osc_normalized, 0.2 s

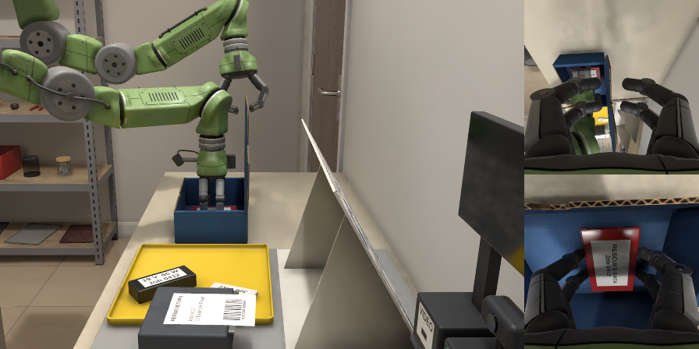R 511 29 20, 0 0 -100, -1 100 0, 74, tips 18 -45 147, 18 45 147, -18 45 147, -18 -45 146. L 585 153 228, 13 -26 -96, 99 0 14, 26, tips 19 21 130, 18 -21 131, -18 -21 130, -18 21 131. Base. Camera 582 -1134 456, 4 96 -29, 100 -3 1

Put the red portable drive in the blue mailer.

[0.000, 0.000, 0.000, 0.000, 0.000, 0.000, -0.23, 0.000, -0.010, 0.001, 0.000, 0.010, 0.001, 0.000, 0.010, 0.001, 0.000, -0.010, 0.001, 0.000, 0.000, 0.000, 0.000, 0.000, 0.000, 0.59, 0.000, 0.000, 0.000, 0.000, 0.000, 0.000, 0.000, 0.000, 0.000, 0.000, 0.000, 0.000, 0.000, 0.000, 0.000]
